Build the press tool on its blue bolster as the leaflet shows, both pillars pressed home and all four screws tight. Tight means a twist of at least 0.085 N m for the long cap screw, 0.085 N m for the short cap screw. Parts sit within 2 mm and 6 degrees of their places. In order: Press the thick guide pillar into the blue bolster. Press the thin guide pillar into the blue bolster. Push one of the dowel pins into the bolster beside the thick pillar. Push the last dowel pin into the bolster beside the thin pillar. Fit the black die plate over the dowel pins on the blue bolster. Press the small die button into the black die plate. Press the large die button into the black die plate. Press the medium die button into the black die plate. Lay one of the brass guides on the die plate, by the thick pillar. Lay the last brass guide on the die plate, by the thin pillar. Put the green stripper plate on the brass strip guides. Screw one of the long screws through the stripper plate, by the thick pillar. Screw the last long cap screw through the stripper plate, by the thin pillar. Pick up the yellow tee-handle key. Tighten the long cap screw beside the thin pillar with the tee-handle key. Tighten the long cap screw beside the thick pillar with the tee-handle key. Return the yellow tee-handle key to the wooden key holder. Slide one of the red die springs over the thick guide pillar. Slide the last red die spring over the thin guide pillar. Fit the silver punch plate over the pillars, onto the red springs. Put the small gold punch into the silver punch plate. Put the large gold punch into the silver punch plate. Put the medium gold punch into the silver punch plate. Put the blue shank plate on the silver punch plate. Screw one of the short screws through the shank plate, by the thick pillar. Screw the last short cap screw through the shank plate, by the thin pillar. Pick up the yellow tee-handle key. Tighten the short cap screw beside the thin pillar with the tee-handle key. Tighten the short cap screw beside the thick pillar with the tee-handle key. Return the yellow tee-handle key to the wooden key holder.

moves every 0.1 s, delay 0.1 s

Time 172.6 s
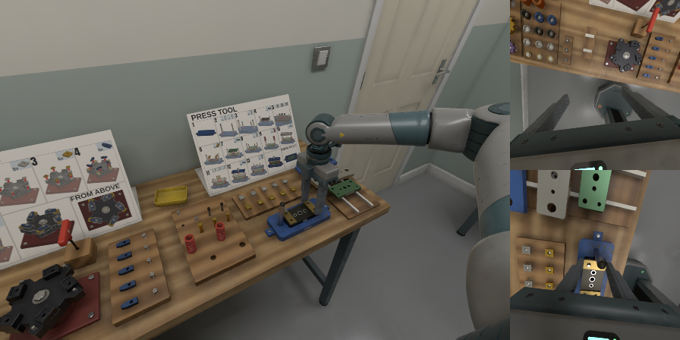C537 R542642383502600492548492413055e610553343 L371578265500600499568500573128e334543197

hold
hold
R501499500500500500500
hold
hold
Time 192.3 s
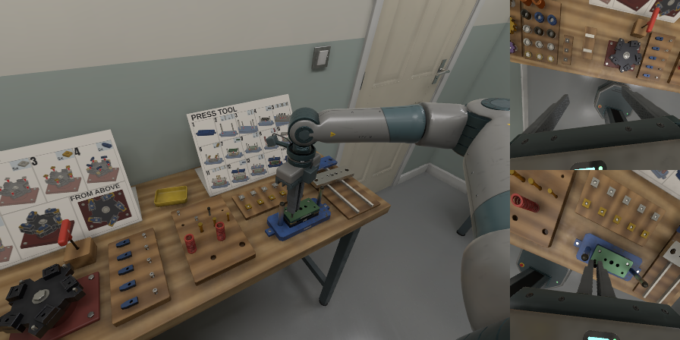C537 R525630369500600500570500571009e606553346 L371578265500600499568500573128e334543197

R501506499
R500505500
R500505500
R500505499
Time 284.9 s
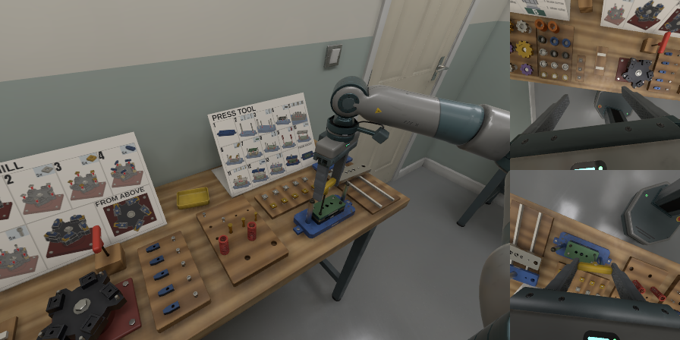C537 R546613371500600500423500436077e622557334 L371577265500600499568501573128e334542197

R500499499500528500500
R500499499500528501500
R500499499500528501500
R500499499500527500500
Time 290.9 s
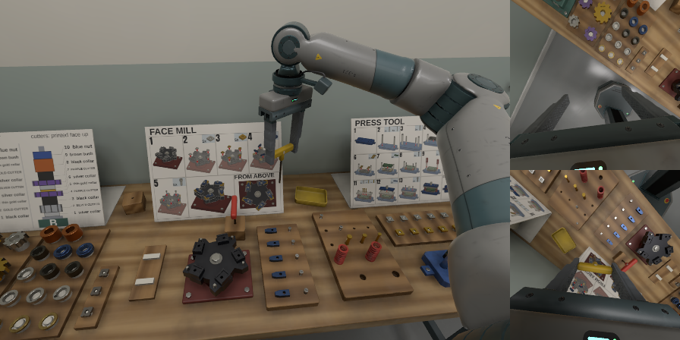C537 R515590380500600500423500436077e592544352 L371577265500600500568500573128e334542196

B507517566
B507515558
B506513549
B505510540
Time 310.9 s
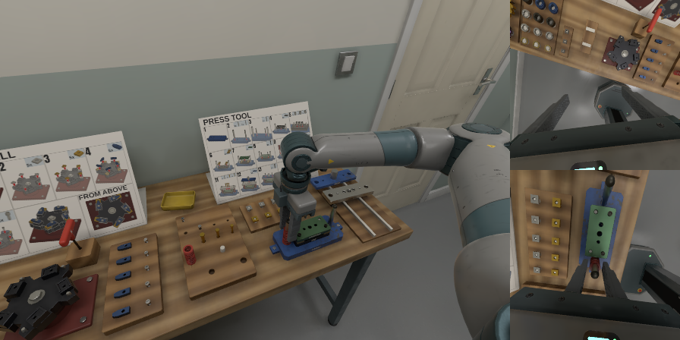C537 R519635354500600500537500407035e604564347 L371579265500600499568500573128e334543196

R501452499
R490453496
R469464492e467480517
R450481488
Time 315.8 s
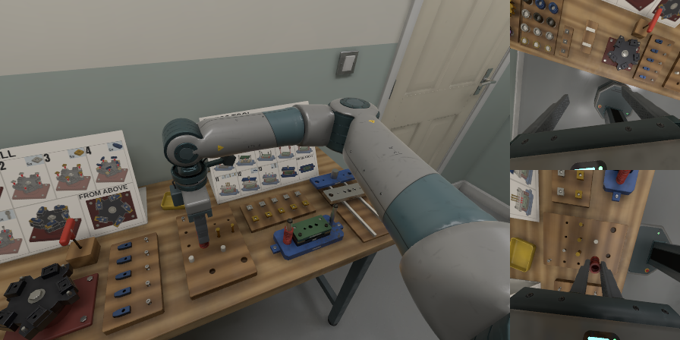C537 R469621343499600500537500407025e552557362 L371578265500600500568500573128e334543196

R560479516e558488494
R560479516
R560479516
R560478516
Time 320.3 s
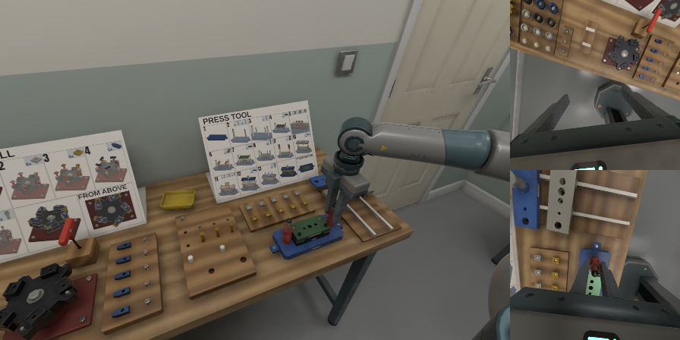C537 R554636367500600500537500407025e629561327 L371578265500600499568501573128e334543196

hold
hold
hold
R500499499500500500511
hold
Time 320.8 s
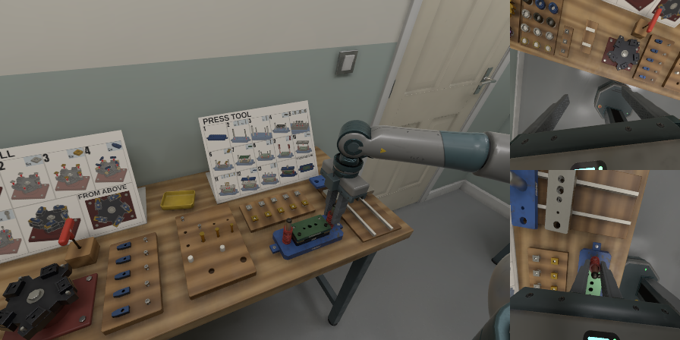C537 R554636367500600500537500407025e629561327 L371578265500600499568501573128e334543196

hold
hold
R501497500
R501486500
R501472499
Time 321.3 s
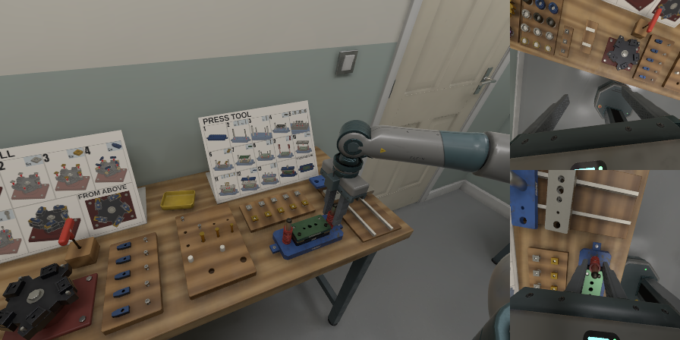C537 R554636367500600500537500407036e629561327 L371578265500600499568501573128e334543196

R500457499
R502450501
R511458515500501500500
R522473530500502500500e500492499
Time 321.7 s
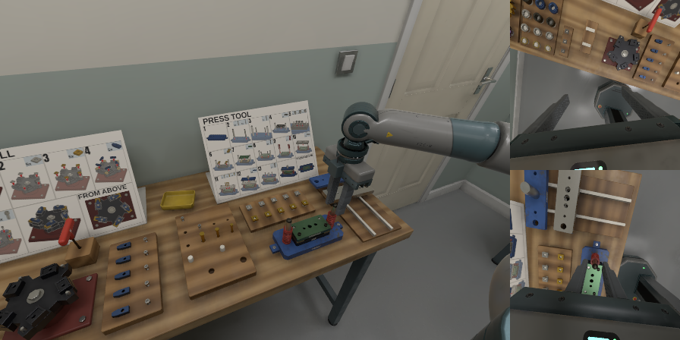C537 R554621368500600500537500407036e629557327 L371578265500600499568501573128e334543197

R530495541500502500500e499497502
R533511545500502500536e498501503
R534522546500502500500e496505505
R533525546501503499500e493506507
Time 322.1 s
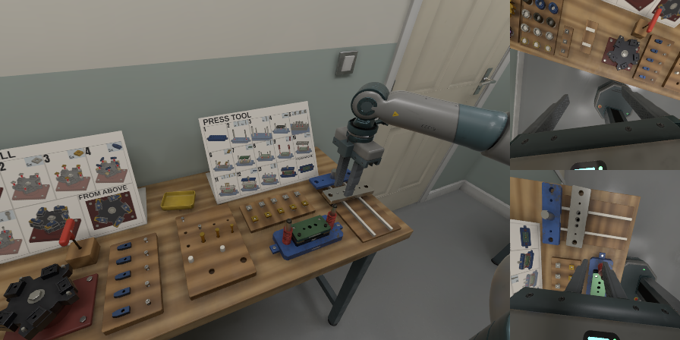C537 R564620383499600499535500406062e629557327 L371578265500600499568500573128e334543196

R532527544501503499500
R530528541
R525526534501501500500
R519522525501501500500
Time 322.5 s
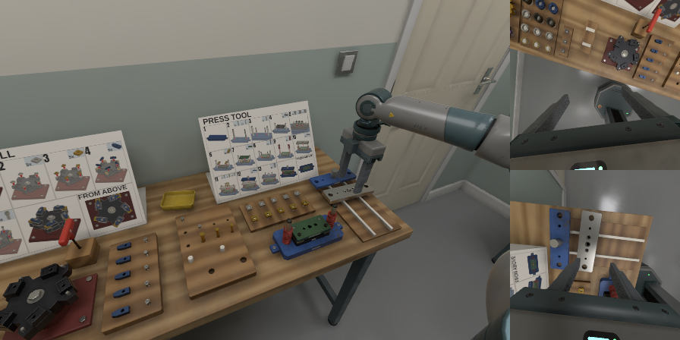C537 R576630399499600499532499405072e626560331 L371578265500600499568500573128e334543196

R511517516
R506513508
R503507504
R502502500501500499500
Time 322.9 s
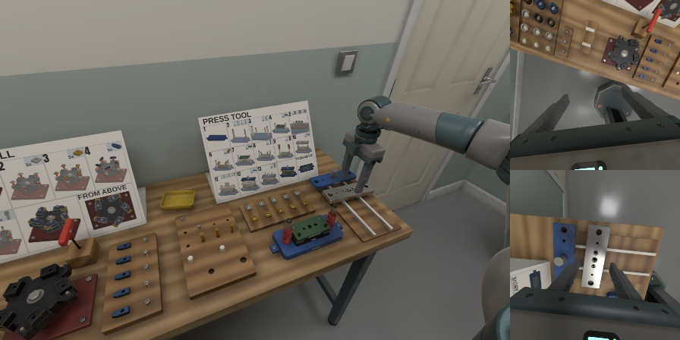C537 R580636404499600499531499405072e624562332 L371578265500600499568501573128e334543196

R500500499
hold
hold
R500499499
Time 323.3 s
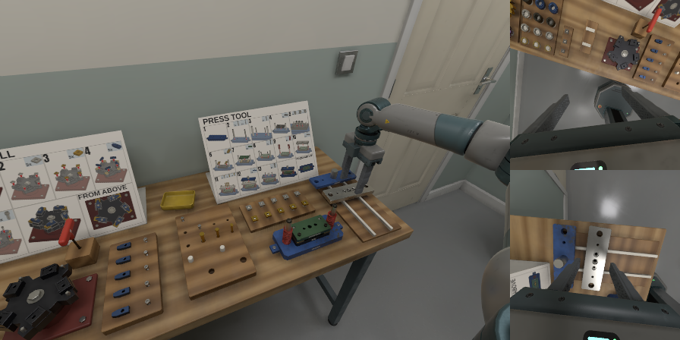C537 R580636405500600500531500405072e624562332 L371578265500600499568501573128e334543196

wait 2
R500507499
R500516499501501500500
R500522499
R500520499
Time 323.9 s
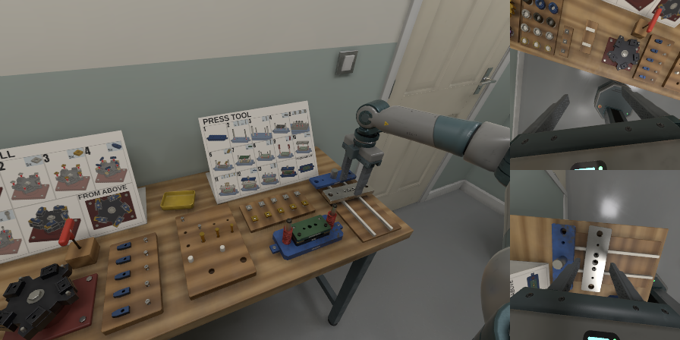C537 R580640405500600500531500405072e624563332 L371578265500600499568501573128e334543196

R500514499
R500508499
R500503499
hold
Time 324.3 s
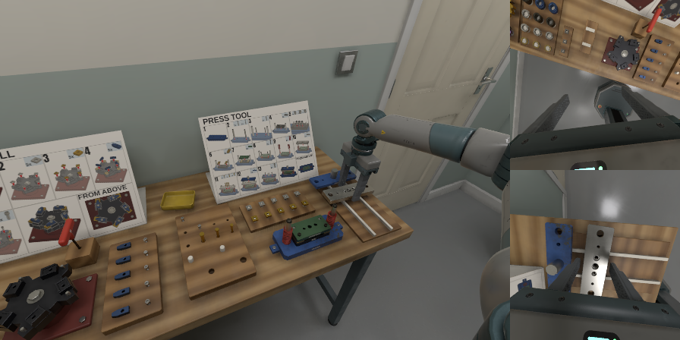C537 R580645405500600501530501405072e624565332 L371578265500600499568501573128e334543196

hold
R501499499500500500460
R501499499500500500460
R500499499500500500460
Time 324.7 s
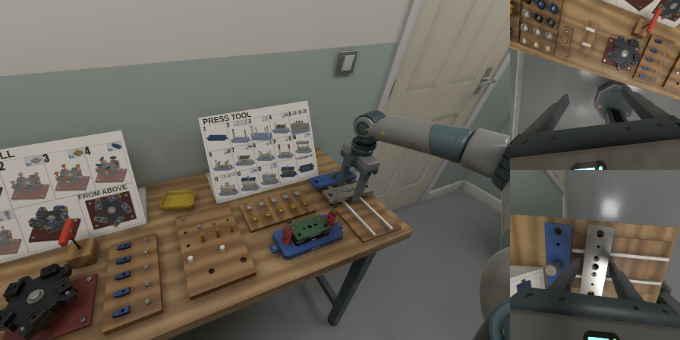C537 R580646404500600500530500405056e624565332 L371578265500600499568501573128e334543196

R500499499500500500490
R500499499500500500490
R500499499500500500490
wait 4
R500492499
R499484497
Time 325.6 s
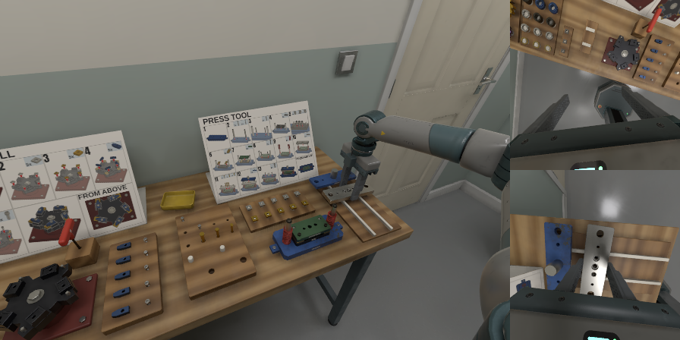C537 R580646404500600500530500405056e624565332 L371578265500600499568501573128e334543196

R492471490
R482459482500499501500
R472450472
R466451466500498500500e504485497
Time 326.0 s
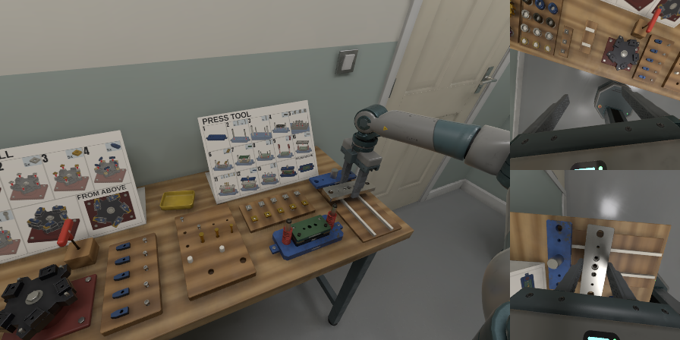C537 R576637400500600500531500405056e625562330 L371578265500600499568501573128e333542195

R463455463e501486500
R463459462500498500500e499489501
R462460461e497491503
R461462460500498501500e493490506
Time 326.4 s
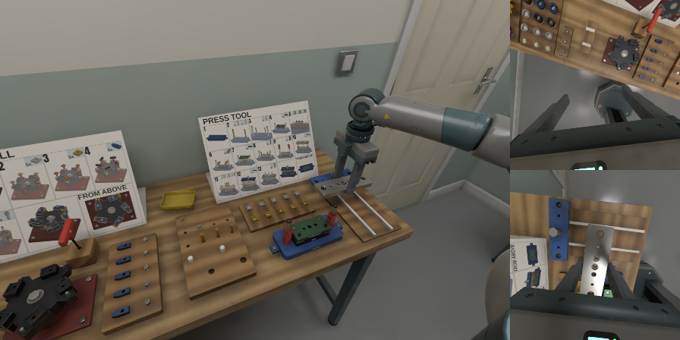C537 R564623387500600500533500405056e626557330 L371578265500600499568501573128e334542196

R459470458500498501500e491493509
R457481456500497500500e489495511
R456490455e484497515
R457496457499498500500e482499517
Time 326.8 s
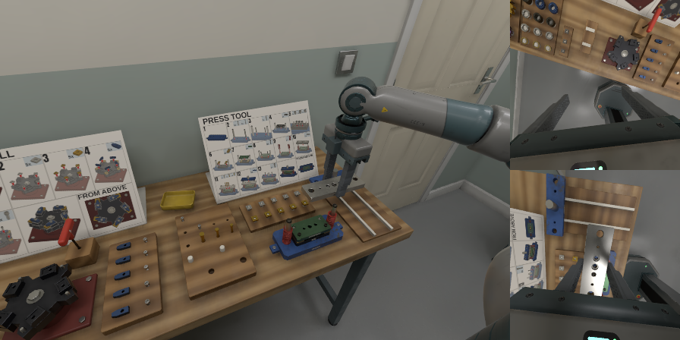C537 R549615373500600501535501406056e623555333 L371578265500600499568501573128e334543196

R465502464499498501500e484501514
R474507473e487502511
R486510484e493502506
R494509493
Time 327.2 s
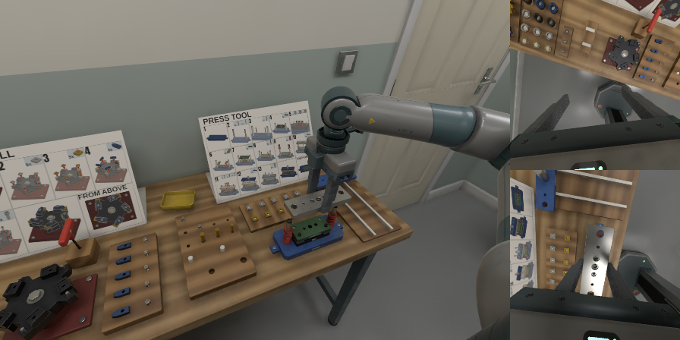C537 R537617361500600500537500407056e619556337 L371578265500600499568501573128e334543196

R499504498
hold
hold
hold
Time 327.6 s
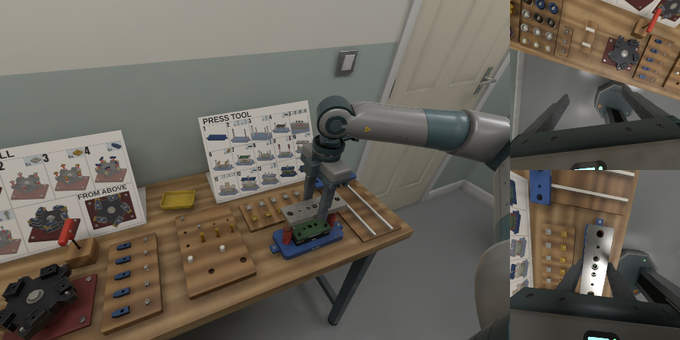C537 R537620360500600500537500407056e619557337 L371578265500600499568501573128e334542196

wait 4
R500497498
R499499498501500499500
R499501498
R500501498
R500501498
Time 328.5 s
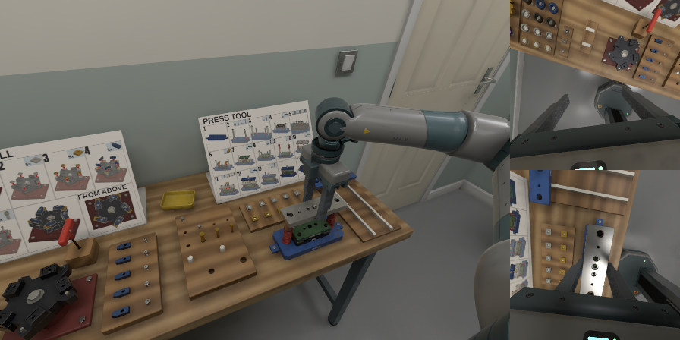C537 R536621360500600500537500407056e618557337 L371578265500600499568501573128e334543196

R500501499
R500501499
R500502499
R500502498
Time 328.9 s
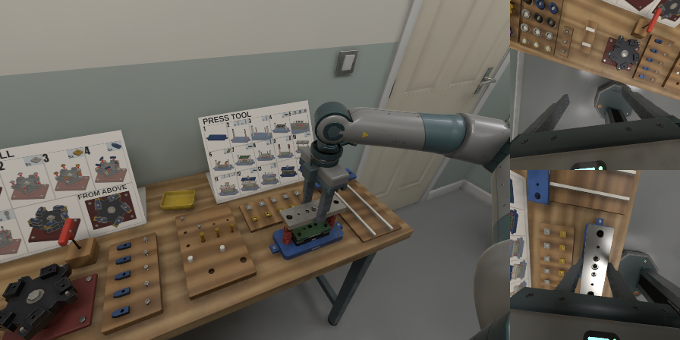C537 R536623360500600500537500407056e618558337 L371578265500600499568501573128e334543196

R500502498
R500501498
R500501498
R500501498
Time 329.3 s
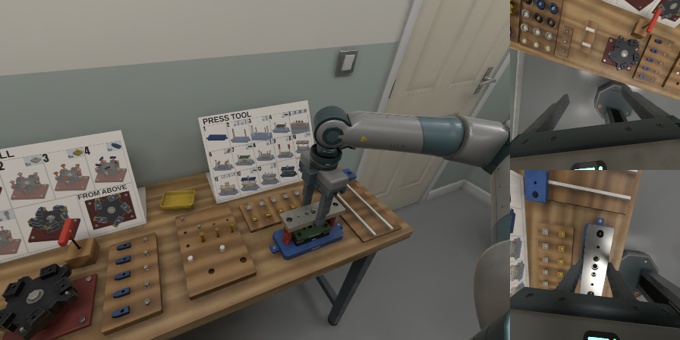C537 R536626360501600500537500407056e618559337 L371578265500600499568501573128e334543196

R500502498
R500502499
R500502499
R500501499
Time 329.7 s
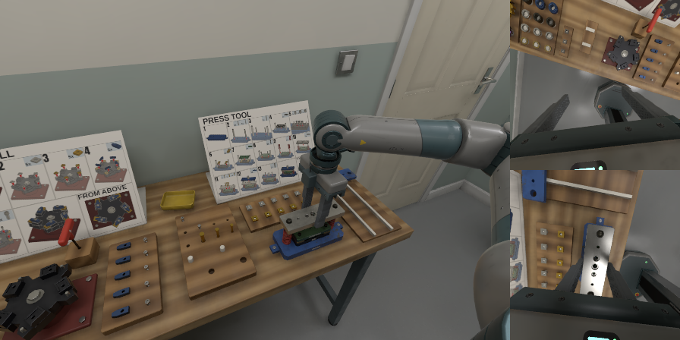C537 R536628360500600500537500407056e618560337 L371578265500600499568501573128e334543196

R500501498
R500501498
R500502498
R500501499
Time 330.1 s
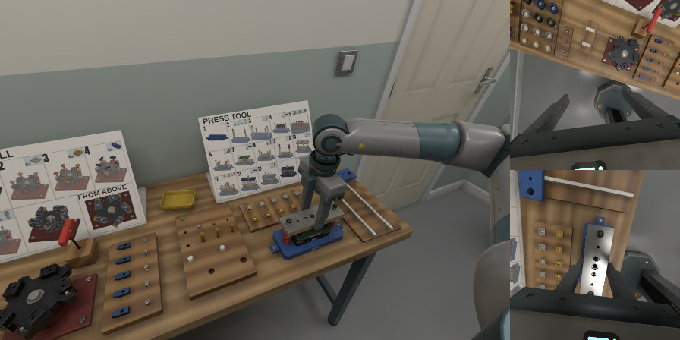C537 R536630360500600501537500407056e618561337 L371578265500600499568501573128e334543196

hold
hold
R500500498500500500510
R500500498500500500508
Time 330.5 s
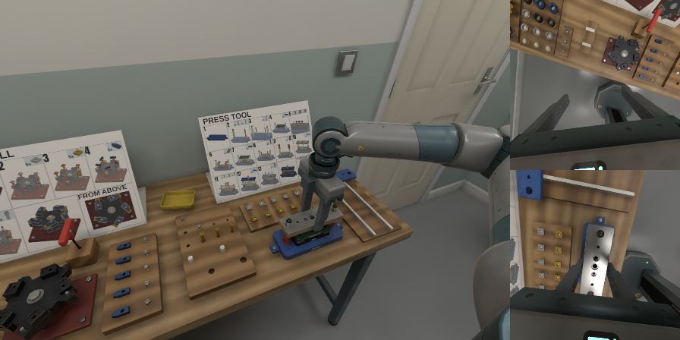C537 R536631360500600501537500407059e618561337 L371578265500600499568501573128e334543196

R501498498
R501487499
R498475500
R484465500
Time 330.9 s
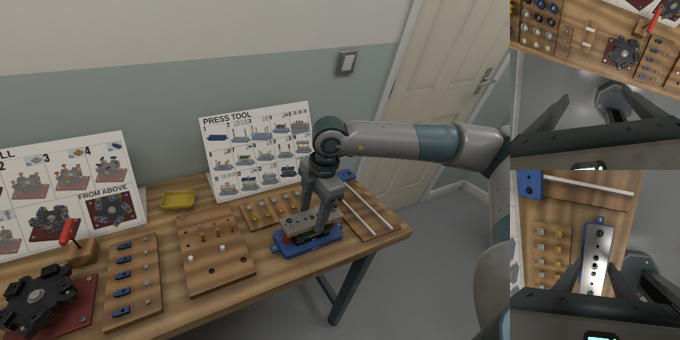C537 R536629360500600500537500407064e618560337 L371578265500600499568500573128e334543196

R468463500e470484523 Le500500502
R452469501
R443479502500500500460
R439492501500500500460
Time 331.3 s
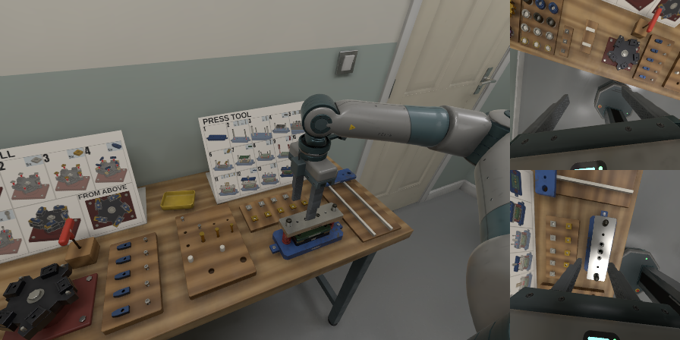C537 R524617361500600500537500407061e605555347 L371578265500600499568501573128e334543197

R438501501500500500477
R440513501
R442522501e444509521
R445528501 L501499499
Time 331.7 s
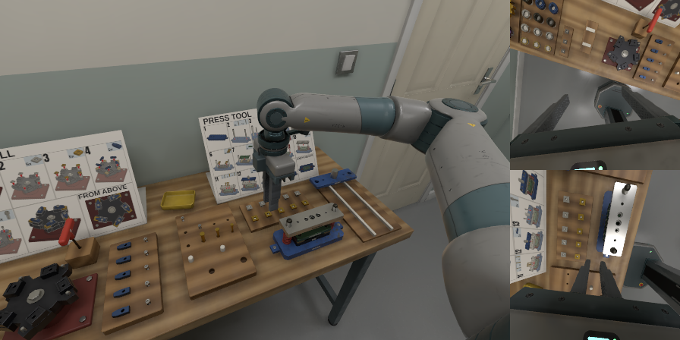C537 R502618362501600500537500407023e583557357 L371578265500600499568501573128e334543196

R448529501
R457527501
R468523501
R481519500
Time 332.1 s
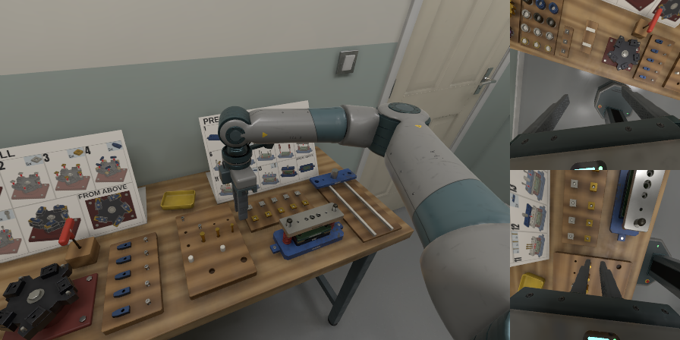C537 R484629362501600500537499407023e567562360 L371578265500600499568500573128e334543196

R490514500
hold
R500502500
R501500500500500501500
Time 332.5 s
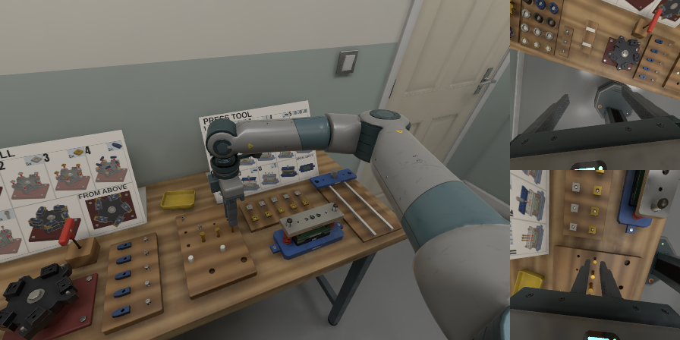C537 R479633362501600500537500407023e564564361 L371578265500600499568500573128e334543196

hold
hold
hold
hold
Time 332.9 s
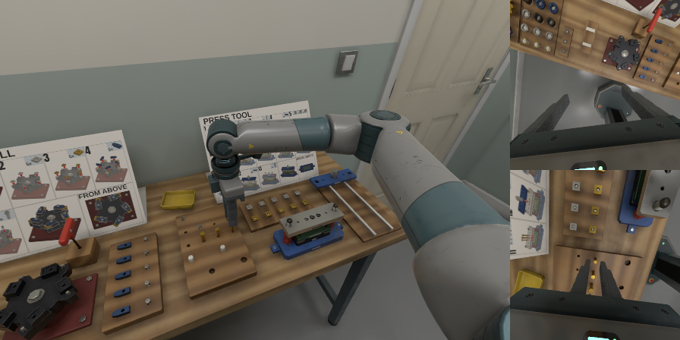C537 R479634362500600500537500407023e565564361 L371578265500600499568500573128e334543196

hold
R502499500
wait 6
R502504498
R502510498
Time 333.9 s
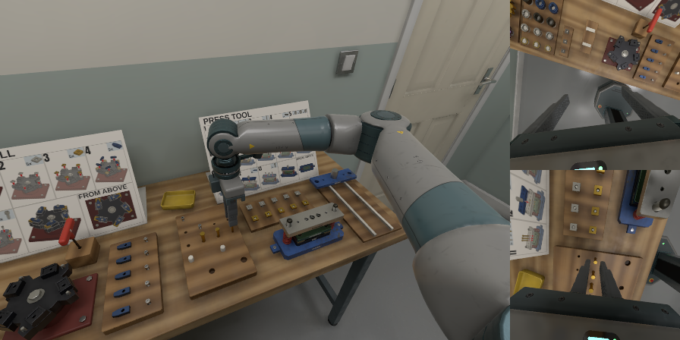C537 R480634363500600500537500407023e565564361 L371578265500600499568500573128e334543196

R502514498
R502513499500499501500
R502510499
R502506499
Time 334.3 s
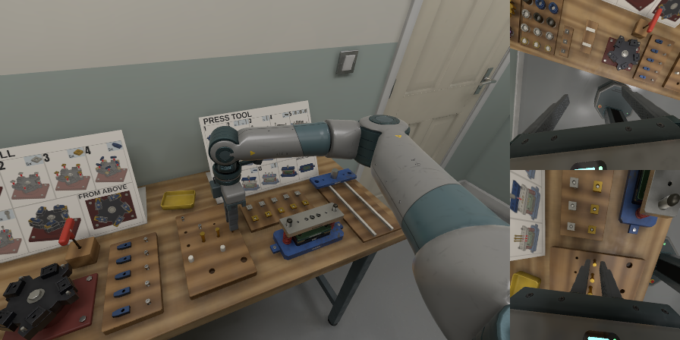C537 R480639362500600500537500407023e566567360 L371578265500600499568500573128e334543196

R501503499500500500500
hold
hold
hold
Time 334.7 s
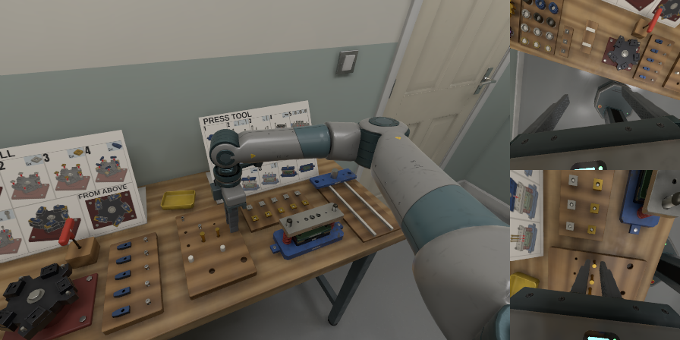C537 R480640362500600500537500407023e565568360 L371578265500600499568500573128e334543196

R501499500500500500477
hold
hold
hold
hold
